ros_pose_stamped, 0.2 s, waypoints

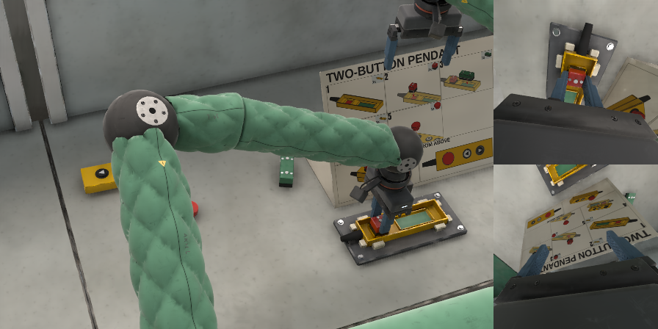R 823 -254 314, 0 0 -100, 0 100 0, 110. L 638 -168 50, 0 0 -100, 98 20 0, 29. Camera -265 303 1222, 68 -14 -72, -16 -99 3
right_pose: {position: {x: 0.8225, y: -0.2542, z: 0.3139}, orientation: {x: 0.000, y: 1.000, z: 0.002, w: 0.001}}
right_gripper: {position: 0.1100}
left_pose: {position: {x: 0.6384, y: -0.1682, z: 0.0495}, orientation: {x: -0.634, y: -0.774, z: 0.000, w: 0.000}}
left_gripper: {position: 0.0289}

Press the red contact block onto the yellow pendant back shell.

right_pose: {position: {x: 0.8219, y: -0.2540, z: 0.3144}, orientation: {x: 0.000, y: 1.000, z: 0.002, w: 0.001}}
left_pose: {position: {x: 0.6389, y: -0.1679, z: 0.0440}, orientation: {x: -0.634, y: -0.774, z: 0.000, w: 0.000}}
left_gripper: {position: 0.0000}
